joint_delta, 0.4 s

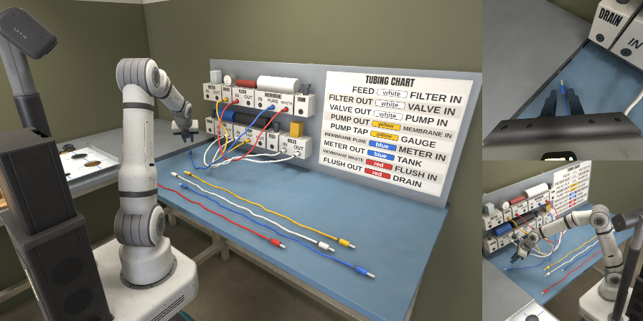R joints -35 15 108 17 21 -24, 538 370 85, 43 43 -79, 71 -70 0, 22. Torso joints 281. Camera -255 -664 531, 68 61 -40, 66 -75 -2

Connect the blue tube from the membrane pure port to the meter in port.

R502547497599473371500
